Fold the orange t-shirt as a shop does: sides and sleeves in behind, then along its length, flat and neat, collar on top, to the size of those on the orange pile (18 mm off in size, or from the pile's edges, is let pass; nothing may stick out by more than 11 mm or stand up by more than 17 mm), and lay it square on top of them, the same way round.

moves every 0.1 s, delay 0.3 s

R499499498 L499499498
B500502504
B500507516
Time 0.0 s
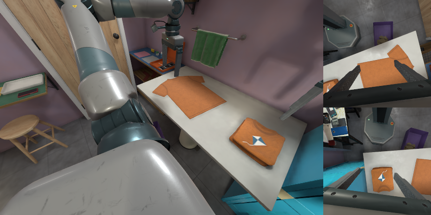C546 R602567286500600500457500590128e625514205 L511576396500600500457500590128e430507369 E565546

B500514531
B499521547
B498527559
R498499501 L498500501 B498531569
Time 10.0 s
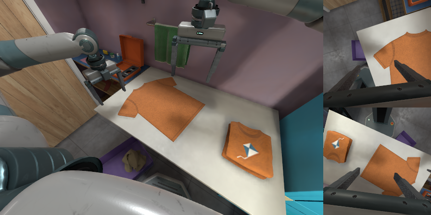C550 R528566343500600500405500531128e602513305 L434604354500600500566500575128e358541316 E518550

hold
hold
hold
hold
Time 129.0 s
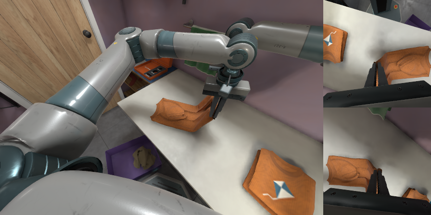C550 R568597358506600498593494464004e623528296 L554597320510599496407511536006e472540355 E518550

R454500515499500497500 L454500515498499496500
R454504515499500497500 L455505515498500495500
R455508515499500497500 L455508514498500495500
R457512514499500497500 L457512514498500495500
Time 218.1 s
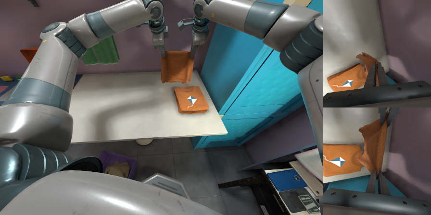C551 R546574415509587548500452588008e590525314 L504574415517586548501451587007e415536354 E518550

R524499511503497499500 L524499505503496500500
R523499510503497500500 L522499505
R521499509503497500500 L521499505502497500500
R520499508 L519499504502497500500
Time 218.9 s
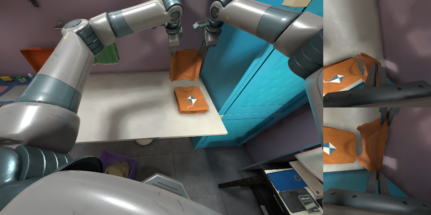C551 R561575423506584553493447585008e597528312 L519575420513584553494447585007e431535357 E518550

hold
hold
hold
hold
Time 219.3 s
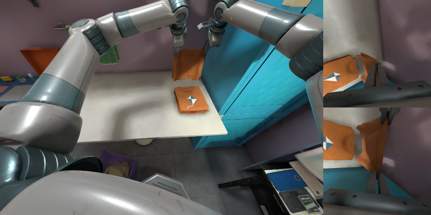C551 R566575426505584555492446584008e598529312 L523575421512583555492446584007e436535357 E518550

hold
hold
R501498498
hold
hold
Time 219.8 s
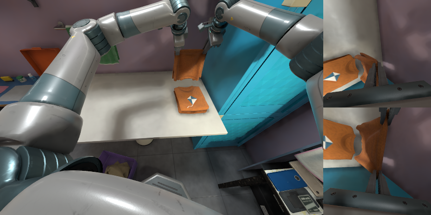C551 R566575426505583555491446583008e598529312 L523575421512583555492445583007e436535357 E518550

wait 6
R501501499 L499501500
R501504499 L499503500500499499500
R501507500501500501500 L499506501
R500508500 L499507501
R500510501 L499509502
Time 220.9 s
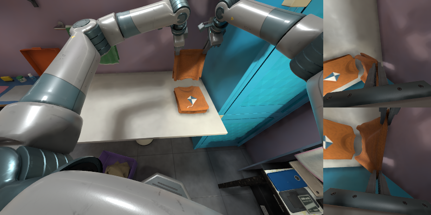C551 R566575426505583555491446583008e598529312 L523575421512583555492445583007e436535357 E518550

R500511501500500500500 L500510502
R500512501 L500512502
R500513501 L500514501
R500514501 L500515501
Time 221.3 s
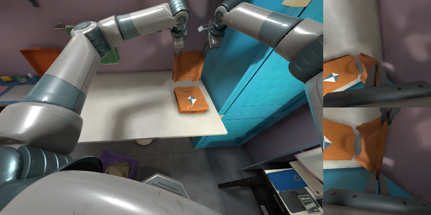C551 R566578426504583555492445583008e599531312 L523578422512583555491446583007e436536358 E518550

R500514500 L499514500
R500514500 L499514499
R500514499 L500514498
R501514498 L500514498
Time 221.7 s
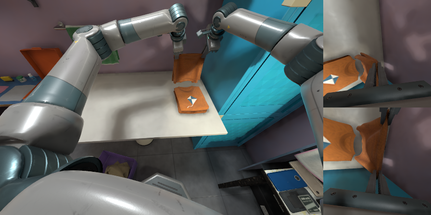C551 R566582427505583555492445583008e599533312 L523583423512583555491446583007e436539358 E518550

R501514497 L500513498
R501512497 L500511498e500505500
R501510497 L500510498
R500508497 L500508498
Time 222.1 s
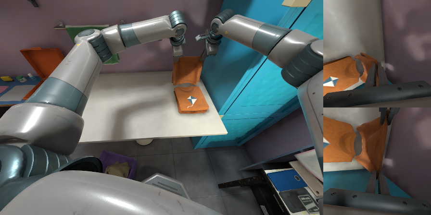C551 R566587427505583555492445583008e599536313 L523587423512583555491446583007e435542358 E518550

R500507498 L500506498
L500504498
hold
hold
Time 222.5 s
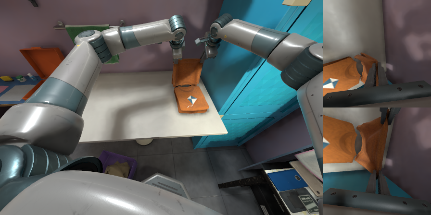C551 R566590427505583555492445583008e600537312 L523590423512583555491446583007e435543358 E518550

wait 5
R500497499 L500497499
R500495500501500499500 L500495500501501501500
R500493501 L500492501
R500491503502500499500 L500491502502500501500
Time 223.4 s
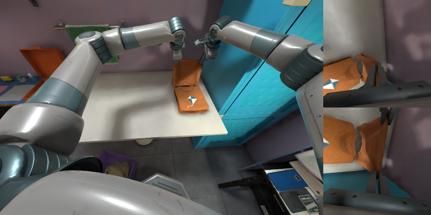C551 R566591427505583555492445583008e600538313 L523591423512583555491446583007e435543358 E518550

R500491504502500500500 L500491504
R500491504 L499491505502500500500
R500493504502500500500 L499493505502500500500
R500495504503500500500 L499495505503500500500
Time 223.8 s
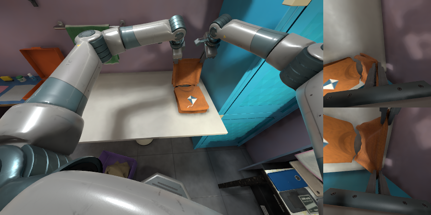C551 R566590428505583556491445583008e599538313 L523590423512582556492445583007e435543358 E518550

R499499504503500500500 L499498504503500500500
R500502504503500500500 L500502504503500500500
R500505504503500500500 L500504503503500500500
R500506503 L500506503
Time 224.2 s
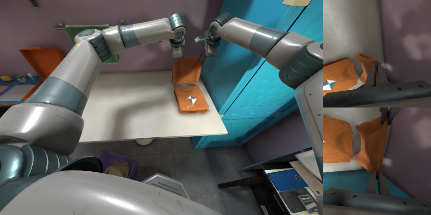C551 R566588430505582558492443582008e599537313 L523588426512581558492443582007e435542358 E518550

R500506502502500500500 L499506502502499500500
R500505501502500500500 L499505501
L500503501502500500500
hold
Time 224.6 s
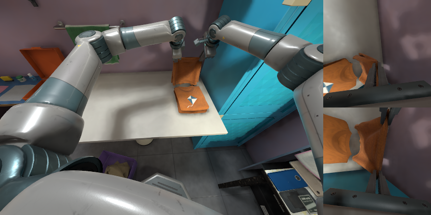C551 R566590431505580560492441580008e599538313 L523590427512579560492441580007e435543358 E518550

hold
hold
hold
hold
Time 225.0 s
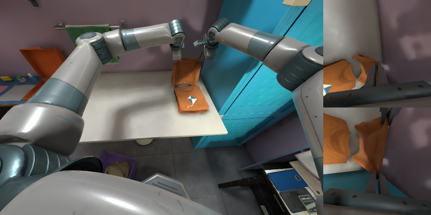C551 R565591432505579561492440579008e599540313 L523591428512579561492440579007e435544358 E518550

L500498498
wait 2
R501499496 L500498496499499500500
R501500493500500501500 L500498493
R502500490 L501499489
R502500487499500500500 L501499487
R502499485 L501499485499500500500
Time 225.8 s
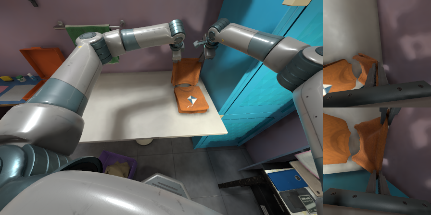C551 R566591431505579561492440579008e599540313 L523591427512579561492440580007e435544358 E518550

R501499484 L501499484
R501499482499500500500 L501499482
R502499481 L502499481499500500500
R502499479499500500500 L502498479
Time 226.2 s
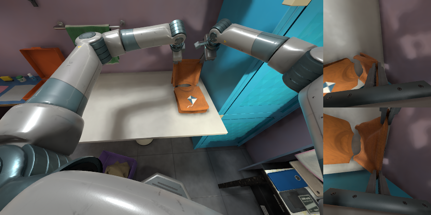C551 R566591428504580560492440580008e602539312 L523591424511579560492441580007e434544358 E518550

R502498478499500500500 L502498478
R502498477 L501497478499499500500
R502497477498500500500 L501497477e501496500
R503498477 L501497477
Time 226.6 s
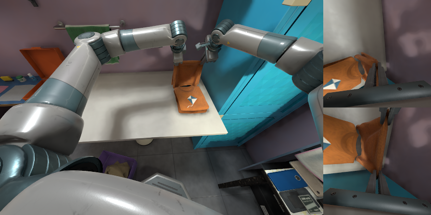C551 R566591422504580559492441580008e607538309 L524591418512580559492442581007e433544358 E518550

R502498477 L502498477499500500500
R502500477 L502500477
R502501478 L502501478498500500500
R502502479499500500500 L501502479
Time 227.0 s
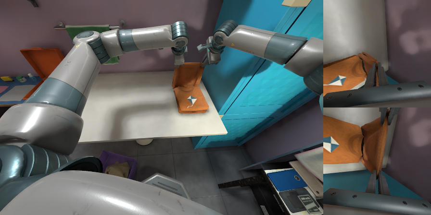C551 R567591416504581558492442581008e612537306 L524591411511580558492442581007e433543358 E518550

R502503480 L501502480
R502503481 L501503481
R502503482 L501503482
R501503483499500499500 L501503483
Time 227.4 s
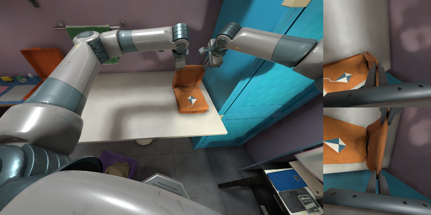C551 R568592409504582558492443582008e617537303 L525592405512581557492444582007e433543358 E518550

R501503485 L501503485
R501502487 L501503487499500500500
R501502489 L501502489
L501501492
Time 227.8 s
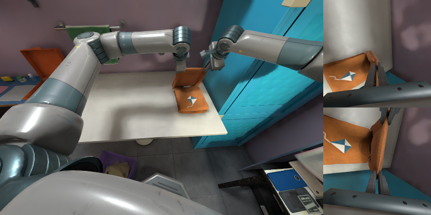C551 R568594404505582557492443582008e620537301 L525593400512581557492444582007e433544358 E518550

L500500495
hold
hold
hold
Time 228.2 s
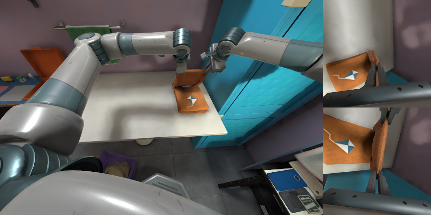C551 R568594401505582557492444582008e622537300 L526594397512582556492445583007e433545358 E518550

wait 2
R500498501500499500500 L499498501
R500497503 L499498504501499500500
R499496506 L499497507
R499495508 L499496509
R499495510501499500500 L499496510501500500500
R499495512 L499495511
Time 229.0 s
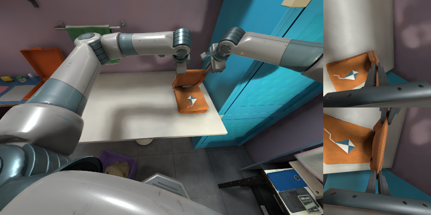C551 R568594401505582556492444582008e622537300 L526594397512582556492445583007e433545358 E518550

R499495513 L498495512501499500500
R499495514 L498494514
R499495515501500500500 L498494515501499500500
R499495516 L498494517502500500500
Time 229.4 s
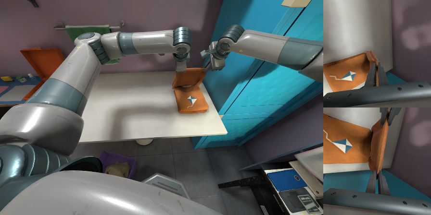C551 R568593405504582557491444582008e620537301 L525593400511582557491444582007e433544358 E518550

R499495517501501500500 L499495517
R499495517 L499495519502501500500e501499500
R499496518502502499500 L499496519501502500500e501498500
R500496518502503499500 L499496520501502499500
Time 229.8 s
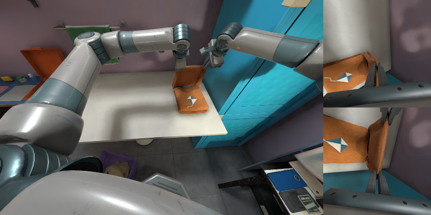C551 R568592409504582557491443582008e617537303 L525592405511581557491443582007e433544358 E518550

R501497517502504498500 L499497521501503499500
R501497516501504498500 L499497521502504498500
R502498515501505497500 L500498521502505498500
R502499515502506497500 L501499521502506498500
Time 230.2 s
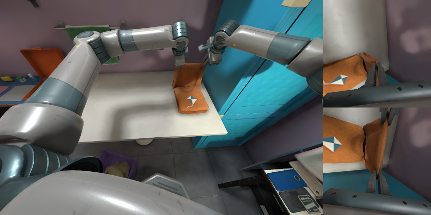C551 R568591415505582558492443582008e613537306 L525591411512581558493443581007e433543358 E518550

R503499513502507497500 L503499520502506498500
R504499512502507497500 L504500520501507497500
R506499510502508496500 L505499518502507497500
R506500509502508496500 L505499517502507497500
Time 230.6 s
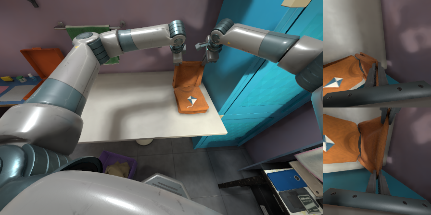C551 R568591421510581558495442581008e607537309 L525591418516580558495442581007e432544358 E518550

R506500507502508496500 L505499515502507497500
R506500506501507497500 L505500513501507497500
R505500505501506497500 L505500511501506497500
R505500504501505497500 L504500509501505497500
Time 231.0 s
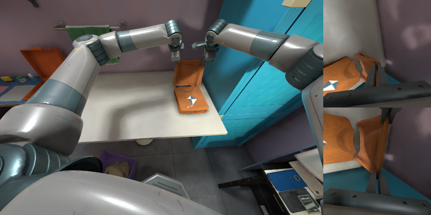C551 R569591425517579558500441581008e602537312 L526591425523578558500441581007e431546358 E518550

R503500502501504498500 L503499506
R502499500 L502498502501502499500
L501498500
hold
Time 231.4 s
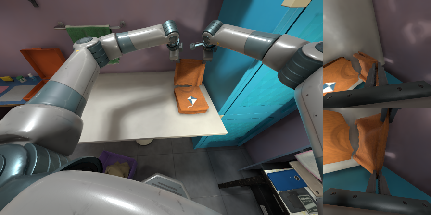C551 R571592427524578558503440580008e597537313 L528592429529577556504440580007e430548358 E518550

hold
hold
hold
hold
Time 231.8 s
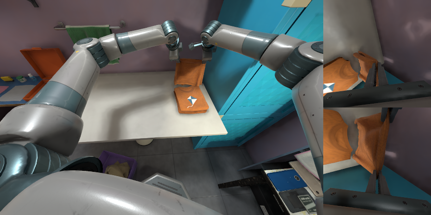C551 R571592427525578557505440580008e596537314 L528592430531577556505440580007e430549358 E518550

hold
L500498498
hold
R501499499
R501499501501500499500 L500498500
R502499503 L500498502501500500500
R502499505502501499500 L501498505502500499500
R502498507502501499500 L501499507
R502499507503501499500 L502499508503501499500
R503499507 L503499507
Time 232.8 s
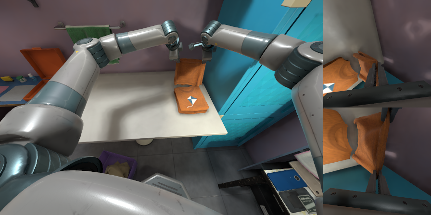C551 R571592428526578558504440580008e596537314 L528592430531577556505440580007e430549358 E518550

R505500505502501499500 L505500506502501499500
R507500503502502499500 L507500504502501499500
R509501500501502499500 L508501502501502499500
R509502498501502499500 L508501500
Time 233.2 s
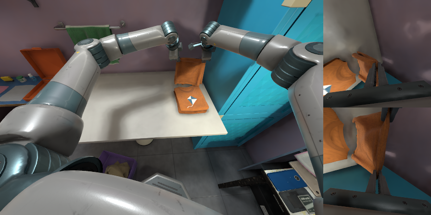C551 R572592430527576559504438578008e594538315 L529592433532575558504438578007e430549358 E518550

R509502497 L508501499
R507502497500501499500 L507501498500501500500
R505500497
hold
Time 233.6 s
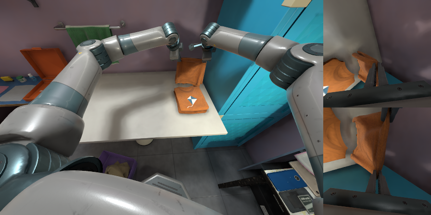C551 R574592431529575559505437577008e594538315 L531592434533574558505437578007e432550358 E518550

hold
hold
R501499499
hold
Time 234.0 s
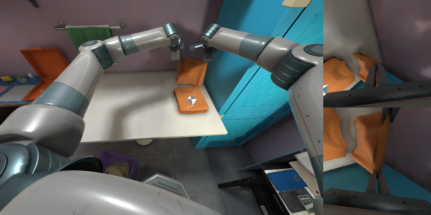C551 R576593431529575559505437578008e595539315 L533593434534574558506437578007e433551358 E518550

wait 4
R503498497500501500500 L502498498501501499500
R505498496500502500500e497502502 L504498497e502499500
R507497495e499499501 L506498496500502499500
R508498494499502500500 L508497495
R509497493499502499500 L509497493499502499500
R510498491 L509498492
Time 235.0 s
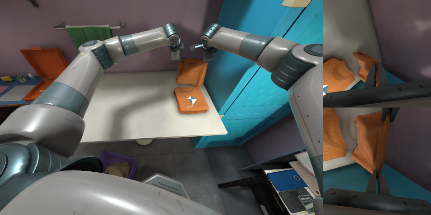C551 R576593431530575559506437578008e595539315 L533593434535574558506437577007e433551358 E518550

R509498490499501499500 L508498491499501499500
R508498488499501499500 L507498489499501499500
R506498487 L505498488
R504498486499501500500 L503498487499501500500
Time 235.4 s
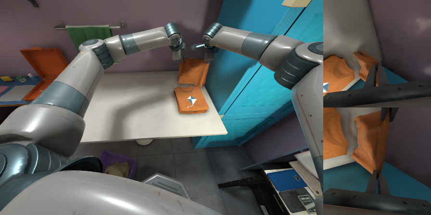C551 R578593429531576557507438578008e596537314 L536592433536574556507438578007e434550358 E518550

R502499486 L501499487
R501499487 L500499487
R501499488499501500500 L500499489499500500500
R500499490 L500499490
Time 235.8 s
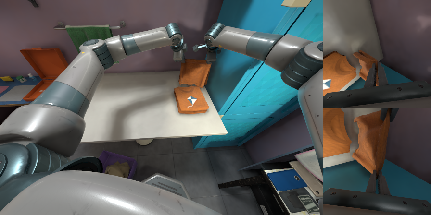C551 R580592426532576556507439579008e599536312 L537592430537575555507438578007e434550359 E518550

hold
hold
hold
hold
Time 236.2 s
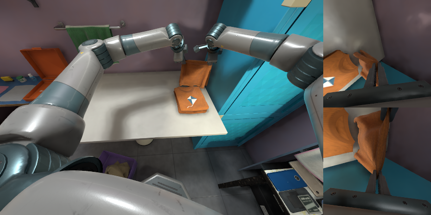C551 R581592422532577555508440579008e602535311 L538593426537575554507439579007e433550359 E518550

hold
hold
hold
hold
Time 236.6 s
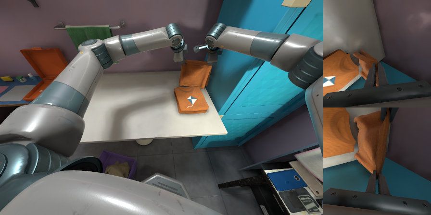C551 R580592422532577555508440580008e602535311 L538593426538575554507440579007e433550358 E518550

hold
hold
hold
hold
